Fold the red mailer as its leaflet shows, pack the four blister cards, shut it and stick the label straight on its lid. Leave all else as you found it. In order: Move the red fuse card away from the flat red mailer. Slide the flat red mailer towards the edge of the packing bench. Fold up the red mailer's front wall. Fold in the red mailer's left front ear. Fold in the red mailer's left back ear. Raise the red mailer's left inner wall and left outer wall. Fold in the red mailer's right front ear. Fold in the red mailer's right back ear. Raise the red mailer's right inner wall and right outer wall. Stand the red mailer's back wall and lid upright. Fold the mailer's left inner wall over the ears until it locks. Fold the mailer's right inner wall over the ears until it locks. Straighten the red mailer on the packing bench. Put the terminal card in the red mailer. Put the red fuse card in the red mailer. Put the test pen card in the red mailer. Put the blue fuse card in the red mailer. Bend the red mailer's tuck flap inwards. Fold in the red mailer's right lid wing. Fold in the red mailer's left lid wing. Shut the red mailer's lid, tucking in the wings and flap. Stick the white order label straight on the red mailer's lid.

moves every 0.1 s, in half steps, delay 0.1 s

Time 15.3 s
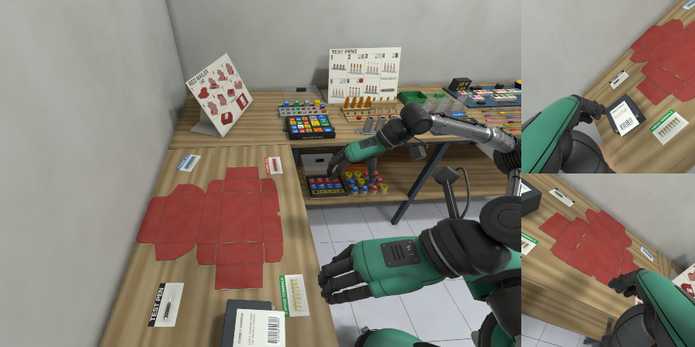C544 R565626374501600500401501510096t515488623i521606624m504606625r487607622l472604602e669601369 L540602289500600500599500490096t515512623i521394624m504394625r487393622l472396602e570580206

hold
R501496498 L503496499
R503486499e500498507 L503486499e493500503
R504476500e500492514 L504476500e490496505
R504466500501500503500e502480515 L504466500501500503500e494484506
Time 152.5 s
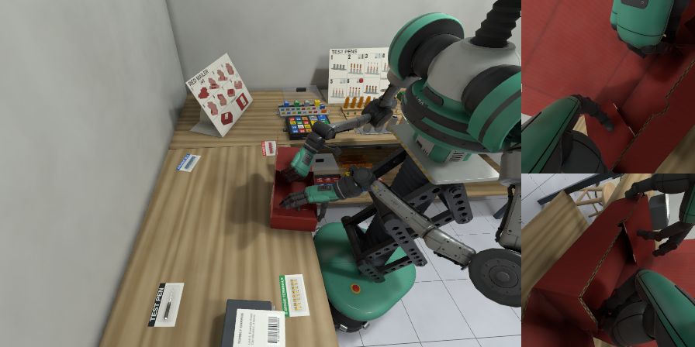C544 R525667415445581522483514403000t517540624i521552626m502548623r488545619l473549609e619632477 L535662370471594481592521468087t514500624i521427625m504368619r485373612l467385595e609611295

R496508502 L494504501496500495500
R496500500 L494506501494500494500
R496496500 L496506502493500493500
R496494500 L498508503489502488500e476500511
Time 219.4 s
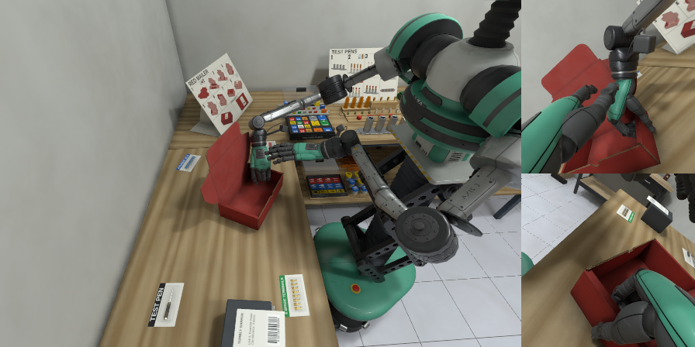C544 R503671420511599501506500400005t517526628i519549622m505543618r489536601l472577609e567606475 L525644408462592508590539480030t559399576i527358598m505349605r483362605l461381589e582608315

Lt498509506i492527521m499526516r500513508l500501501
Lt491523513i490559530m499579515r502555516l503526515
Lt481537511i493584519m501600478r506590489l512567509
Lt470545500i498568505m503575457r507580458l516576478
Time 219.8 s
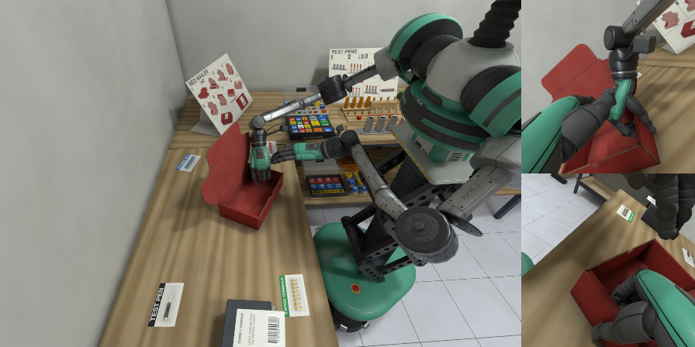C544 R503671420511599501506500400005t517526628i519549622m505543618r489536601l472577609e567606475 L525644408462592508590539480000t549419588i516413628m504426619r483419619l466409603e582608315

Lt474535494i501538497m502530459r508541448l512553460
Lt483522495m501505483r503509472l507517465
Lt493508497i500501500m500502493r499502492l503501485
Lt495503496m500500495r499500496l501499494
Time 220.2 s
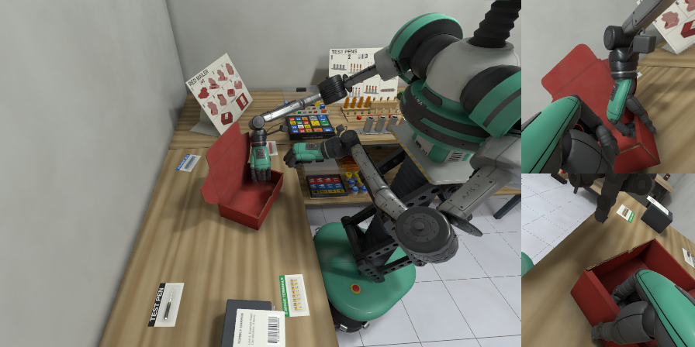C544 R503671420511599501506500400005t517526628i519549622m505543618r489536601l472577609e567606475 L525644408462592508590539480000t524454583i517450625m506456578r491460570l477462562e582608315

L493504503500508500500t497501498
L484510507502520501500i500501500r500499497l500500499
L480514509502528501500t499500499
L479512508501530503500
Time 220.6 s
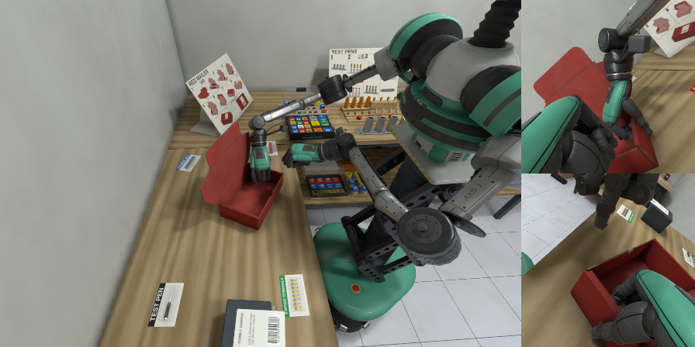C544 R503671420511599501506500400005t517526628i519549622m505543618r489536601l472577609e567606475 L522646410462592514586540469000t521455581i517452624m506456574r490460566l478461560e581606312

L479514508501528503500e493478484
L478516510501528503500e491478488
L478520512502524501500e493486496
L479524511502518501500e493496503
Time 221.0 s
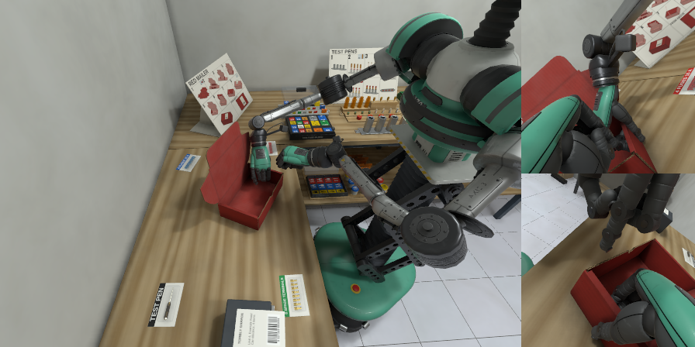C544 R503671420511599501506500400005t517526628i519549622m505543618r489536601l472577609e567605475 L517650412464591521578542453000t521455580i517452624m506456574r490460566l478461560e580602310

L485524509502512501500e496502507
L489522507e499506509
L492512505
L497506501
